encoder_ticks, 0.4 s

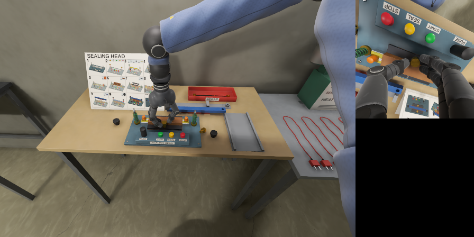R joints 116 17 -116 113 -65 17 82, 660 19 63, -1 0 -100, -20 98 0, 24, tips 0 -25 177, 15 21 178, -15 23 179. Torso joints 602. Base. Head -4 43. Camera 139 -9 572, 72 -5 -69, -7 -100 0
3373,2245,732,3335,1313,2238,2981,24,0,-25,177,15,21,178,-15,23,179,602,0,0,2048,2002,2542

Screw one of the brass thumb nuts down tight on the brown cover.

3408,2228,682,3335,1372,2255,2480,25,0,-24,177,15,22,178,-15,22,179,603,0,0,2048,2002,2542
